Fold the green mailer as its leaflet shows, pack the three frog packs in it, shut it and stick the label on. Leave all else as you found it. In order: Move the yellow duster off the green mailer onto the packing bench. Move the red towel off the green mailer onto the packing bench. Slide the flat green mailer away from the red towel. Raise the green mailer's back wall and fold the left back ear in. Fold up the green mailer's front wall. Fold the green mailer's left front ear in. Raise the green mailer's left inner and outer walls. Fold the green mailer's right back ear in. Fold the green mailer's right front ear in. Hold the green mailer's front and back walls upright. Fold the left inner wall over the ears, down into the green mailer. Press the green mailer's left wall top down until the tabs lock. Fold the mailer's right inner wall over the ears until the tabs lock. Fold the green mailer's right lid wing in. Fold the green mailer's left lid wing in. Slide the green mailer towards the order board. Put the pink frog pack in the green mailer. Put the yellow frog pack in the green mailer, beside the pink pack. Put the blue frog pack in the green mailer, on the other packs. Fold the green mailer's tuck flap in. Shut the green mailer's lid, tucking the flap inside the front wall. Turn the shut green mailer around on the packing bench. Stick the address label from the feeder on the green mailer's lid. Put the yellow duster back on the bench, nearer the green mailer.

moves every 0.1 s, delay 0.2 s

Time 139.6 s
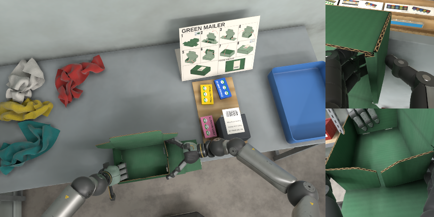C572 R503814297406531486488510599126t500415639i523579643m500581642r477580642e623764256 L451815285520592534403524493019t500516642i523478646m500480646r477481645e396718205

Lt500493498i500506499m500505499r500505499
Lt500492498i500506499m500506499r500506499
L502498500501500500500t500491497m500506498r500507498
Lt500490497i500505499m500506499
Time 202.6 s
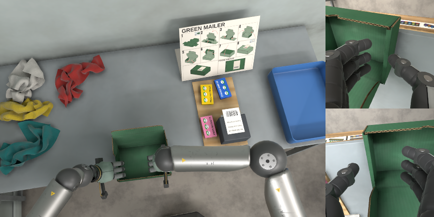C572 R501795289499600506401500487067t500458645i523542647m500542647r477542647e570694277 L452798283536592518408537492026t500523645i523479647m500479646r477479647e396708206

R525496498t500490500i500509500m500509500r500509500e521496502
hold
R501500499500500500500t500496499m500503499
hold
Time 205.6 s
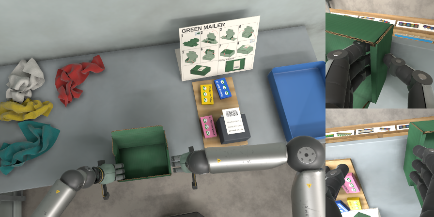C572 R527795290498599514401500487100t500440645i523557647m500558646r477557647e594691280 L451811283535592518407537493009t500514645i523489647m500487646r477488647e397713208

Lt500481492i500509497m500506497r500511497
Lt500472485i500515494m500512494r500516494
Lt500472484i500515493m500514494r500516493
Li500516492m500514493r500517492
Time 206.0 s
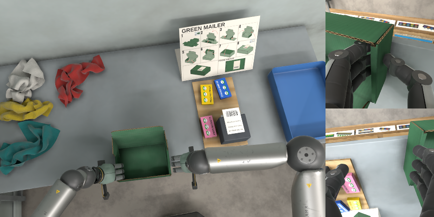C572 R527795290498599514401500487100t500440645i523557647m500558646r477557647e594691280 L451811283535592518407537492005t500512644i523490647m500489646r477489647e397713208

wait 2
R507500511 L507499510i500516493m500514494
R512500522 L513499520
R515500526 L515499524
R516499526500499500500e509498499 L515499524500499500500
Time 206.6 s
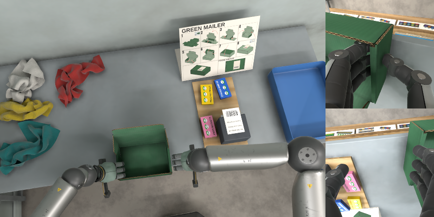C572 R528795293498599514401500487100t500440645i523557647m500558646r477557647e595691280 L453811285535592518407537493004t500512644i523491646m500490646r477489646e398713210

R515498525e507497499 L515499523
R514498525 L514499522
R513499525501499500500 L514499523500499499500
R515500525 L515499523
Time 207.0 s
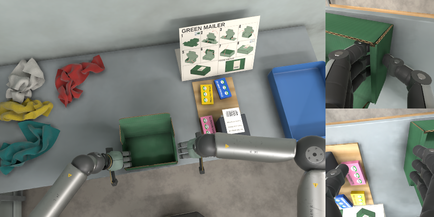C572 R534795305498599513401500486100t500440645i523557647m500558646r477557647e600691280 L459811296535592518407537492004t500512644i523490647m500490646r477490646e403714220

R515499525500499500500 L515499523500499500500
R515499525 L515499523e519501522
R514499526 L515499523501499500500e519500522
R513499523 L513499522
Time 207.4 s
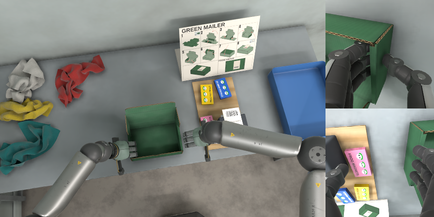C572 R540795316498599513401500484100t500440645i523557647m500558646r477557647e603691280 L465811307535592518408537490004t500512644i523490647m500490646r477490646e409715230

R508499514501499500500 L508499513
L504499504
hold
hold
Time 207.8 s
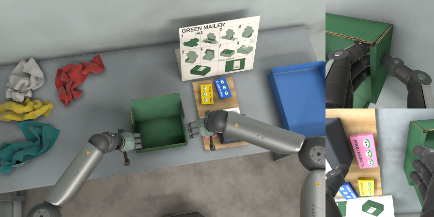C572 R544796325498599514401500483100t500440645i523557647m500558646r477557647e604692280 L469811314535592519408537490004t500512644i523490647m500490646r477490646e416715237

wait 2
R501499498 L500499498
R501499497 L500499497 B502500500
R502499495 L501499495 B503500500
R502500494 L502499494 B505500500
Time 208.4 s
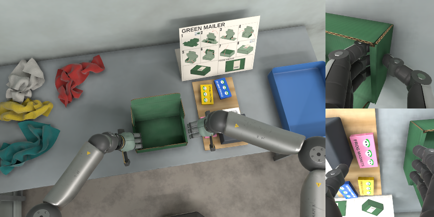C572 R544795324498599514401500483100t500440645i523557647m500558646r477557647e604692280 L469811314535592519408537490004t500512644i523490647m500490646r477489646e416715237

R502500493 L502499493 B507500500
R502499491 L502499492 B509500500
R502499490 L503499490 B510500500
R502499488e503497499 L503499488t500475486r500518492 B511500501
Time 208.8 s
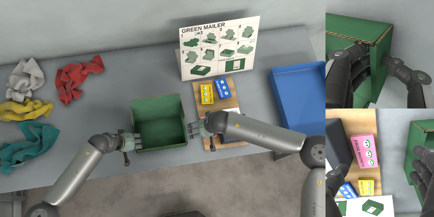C572 R544795324498599514401500483100t500440645i523557647m500558646r477557647e605692281 L469811314535592519408537490004t500512644i523490647m500490646r477489646e414715238

R503499487e503497499 L503499486 B512500501
R503499486e505499499 L502499486 B513500500
R504500484e505500499 L503499485 B515500500
R504500484 L504499484 B516500500
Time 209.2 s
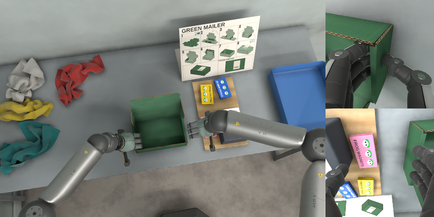C572 R544795324498599514401500483100t500440645i523557647m500558646r477557647e606691286 L469811314535592519408537490004t500512644i523490647m500490646r477490646e411715239

R503500484 L504499484 B516500500
R503499484 L503499484 B516500500
R504499482 L503499482 B516500501
R504499482 L504499482 B516500501
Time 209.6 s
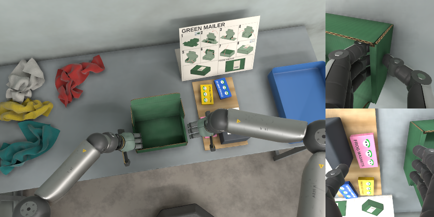C572 R544796324498599514401500483100t500440645i523557647m500558646r477557647e608690291 L469811314535592519408537490004t500512644i523490647m500490646r477490646e407715242

R504499483 L504499483 B516500500
R504499484 L503499484 B516500500
R503500484 L503499485e497499496 B515500500
R503500485 L503499485e497497496 B515500500
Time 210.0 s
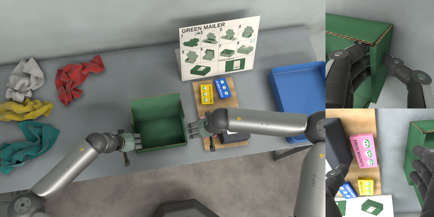C572 R544795324498599514401500483100t500440645i523557647m500558646r477557647e610690298 L469811314535592519408537490004t500512644i523490647m500490646r477490646e403715245

R503499486 L503499486 B514500500
R503499487 L503499487 B513500501
R503499488 L503499488 B511500501
R502499489 L503499489 B510500500
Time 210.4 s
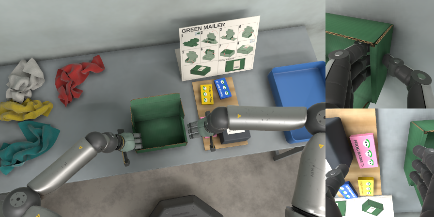C572 R544796324498599514401500483100t500440645i523557647m500558646r477557647e610690304 L469811314535592519408537490004t500512644i523490647m500490646r477490646e399714248

R502499491 L502499491 B508500500
R502499492e499498500 L502499492 B507500500
R502500494e499498500 L501499494 B505500500
R501499496 L501499496 B503500500
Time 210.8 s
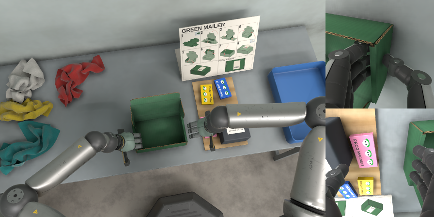C572 R544795324498599514401500483100t500440645i523557647m500558646r477557647e611690308 L469811314535592519408537490004t500512644i523490647m500490646r477490646e397715250

L501499497 B502500500
R501499498
hold
hold
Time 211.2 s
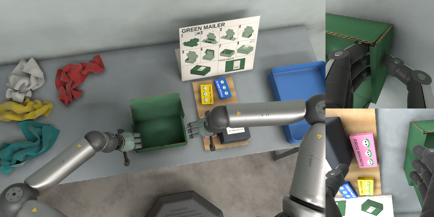C572 R544795324498599514401500483100t500440645i523557647m500558646r477557647e610689309 L469811314535592519408537490004t500512644i523490647m500490646r477490646e396715251

hold
R502499501500508500500t500498500i500503499m500502500r500503499
R504500502500516500500t500495500i500506499m500505500r500506499
R504500503500518500500t500491500i500509500m500508500r500509500 Lt500475487r500519491
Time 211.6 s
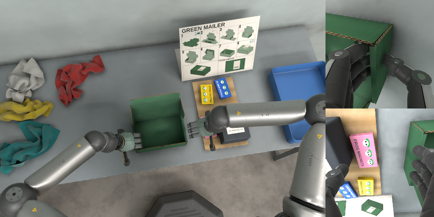C572 R544795324498599514401500484101t500440645i523557647m500558646r477557647e610689309 L469811314535592519408537490004t500512644i523490647m500490646r477490646e396715251

R504500503500518500500
R504499503500519500500i500504500m500504500
R504500503500519500500
R504500503500518500500e497500501
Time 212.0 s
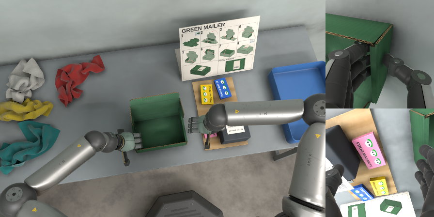C572 R546796326502599514400500508115t500433645i523566647m500565646r477566647e609690310 L469811314535592519408537490004t500512644i523490647m500490646r477490646e396715251

R504500503500518500500
R504499503500518500500
R504499503500519500500
R504499503500518500500
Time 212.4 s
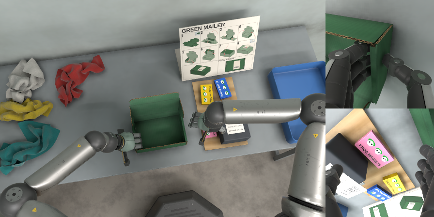C572 R547796328506599513408501539119t500431645i523567647m500567646r477567647e608691310 L469811314535592519408537490004t500512644i523490647m500490646r477490646e396715251

R504500503500518500500
R504500503500518500500e494496501
R504500502500518500500e492490500
R504499503501518500500e494494500
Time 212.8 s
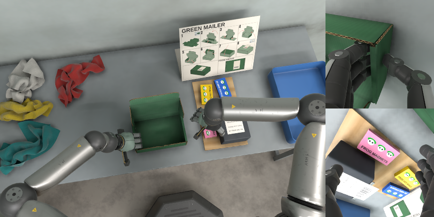C572 R549796330509599511422501563119t500431645i523567647m500567646r477567647e607692311 L469811314535592519408537490004t500512644i523490647m500490646r477490646e396715251

R504500503500519500500e498502501
R505500503500519500500e500503501
R505500503500518500500
R504499503500518500500
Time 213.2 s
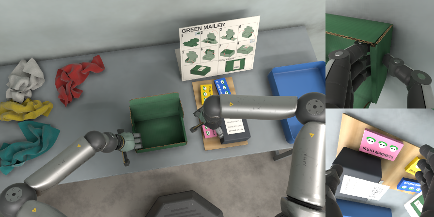C572 R550796331512599508440501580119t500431645i523567647m500567646r477567647e605690311 L469811314535592519408537490004t500512644i523491647m500490646r477490646e396715251

R504499503500518501500
R504500503500518500500
R504500503500517500500e495500501
R503500502500511500500e496496500
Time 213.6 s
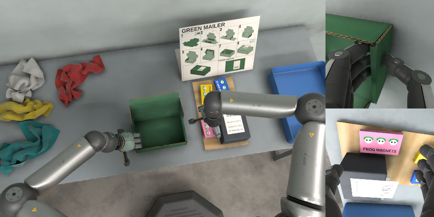C572 R552796333513599504467500595119t500431645i523567647m500567646r477567647e605692311 L469811314535592519408537490004t500512644i523491647m500490646r477490646e396715251

R501499500
hold
hold
R501515500
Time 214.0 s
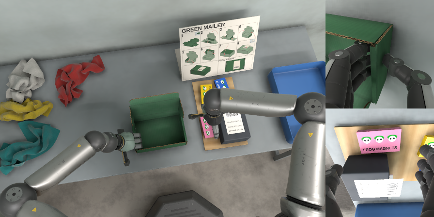C572 R553796334514599502480500598119t500431645i523567647m500567646r477567647e604691311 L469811314535592519408537490004t500512644i523491647m500490646r477490646e396715251

R500531500
R500538500
R500537501
R501533499
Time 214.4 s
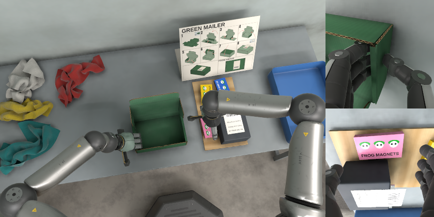C572 R552803334514599502480501598119t500431645i523567647m500567646r477567647e603696312 L469811314535592519408537490004t500512644i523491647m500490646r477490646e396715251

R501526499
R501515499
hold
hold
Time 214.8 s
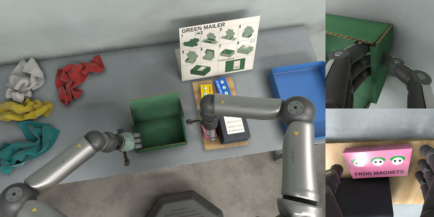C572 R552818334514599502480501598119t500431645i523567647m500567646r477567647e600705314 L469811314535592519408537490004t500512644i523491647m500490646r477490646e396715251

Rt500503500i500498500m500498500r500499500
Rt500506500i500494500m500494500r500495500
Rt500509500i500491500m500491500r500492500
Rt500511500i500490500m500490500r500490500
Ri500489500m500489500r500490500
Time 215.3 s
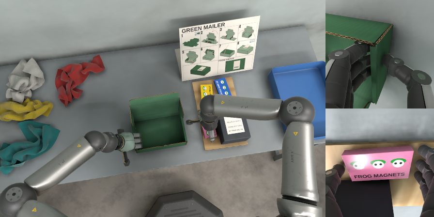C572 R552819334514599502480500598113t500434645i523565647m500564646r477565647e600706314 L469811314535592519408537490004t500512644i523491647m500490646r477490646e396715251

Rt500506500i500494500m500494500r500496500 Lt500475487r500519490
Rt500495500i500499500m500499500r500501500
Rt500505502i500496501m500496501r500497501
Rt500517502i500491501m500491501r500491501
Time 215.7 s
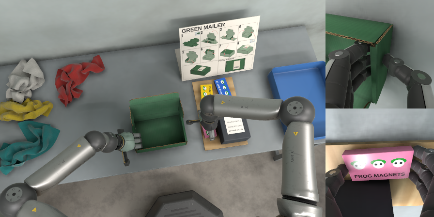C572 R552819334514599503480500598097t500441645i523555646m500555646r477556647e600706314 L469811314535592519408537490004t500512644i523491647m500490646r477490646e396715251

Rt500525501i500486501m500486501r500487501
Ri500486501
Rt500525499i500483500m500483500r500484500
Rm500483500
hold
Rr500486500
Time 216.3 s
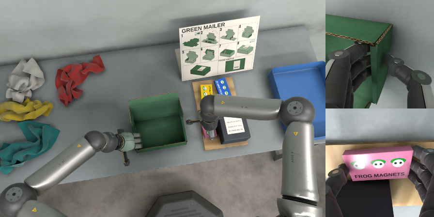C572 R552819334514599503480500598094t500442646i523554647m500554647r477554647e601706314 L469811314535592519408537490004t500512644i523491647m500490646r477490646e396715251

R501496499
R501478499
R500460499500499500500
R499464497500493500500
R498478495500488500500
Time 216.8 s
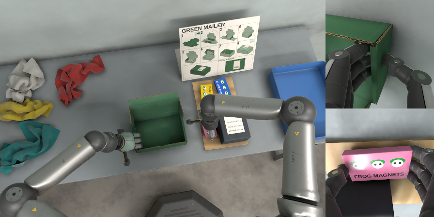C572 R552815334514599503480500598093t500442645i523553647m500552647r477552647e602704314 L469811314535592519408537490004t500512644i523491647m500490646r477490646e396715251

R497486495500485500500t500524500i500486500m500486500r500487500
R496486496500485500500
R497486495500485500500
R497486495500485500500e499487498
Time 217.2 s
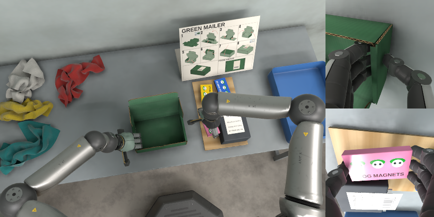C572 R551804333513599505465500594093t500442645i523552646m500552647r477552647e604697312 L469811314535592519408537490004t500512644i523491647m500490646r477490646e396715251

R497486495500485500500t500523500i500487500r500488500
R497486495500485500500
R498491496500484500500m500487500
R498497496500483500500r500489500
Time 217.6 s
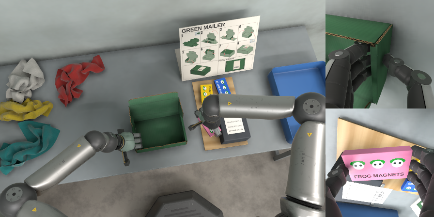C572 R550799332512599507447500585093t500441645i523552646m500552647r477552647e604691311 L469811314535592519408537490004t500512644i523491647m500490646r477490646e396715251

R498499496500482500500
R498499495500482500500
R498499495500482500500e499496499
R498499496500483500500t500522500i500488500e499495499
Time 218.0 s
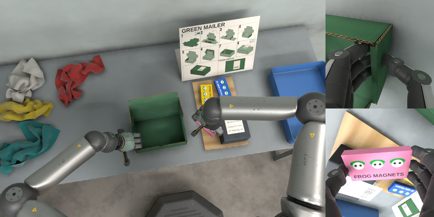C572 R548796330509599510425500567093t500441645i523552646m500552647r477552647e605689311 L469811314535592519408537490004t500512644i523490647m500490646r477490646e396715251

R498499496500483500500
R498499496500482500500
R498499495500482500500
R498499495501482500500
